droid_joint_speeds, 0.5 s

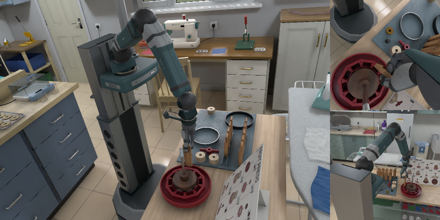R joints 16 52 98 30 -123, 539 -179 966, 18 -58 -80, -22 76 -60, 0, tips 18 53 118, 22 65 94, 4 68 100. Torso joints 821. Base. Camera 1039 -834 1699, -57 63 -53, 79 59 -14

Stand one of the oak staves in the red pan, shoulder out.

[0.01, 0.14, -0.13, 0.00, -0.03, 1.00, 0.000, 0.000, 0.000, 0.000, 0.000, 0.000, 0.000, 0.000, 0.000, 0.000, 0.000, 0.000, 0.000]
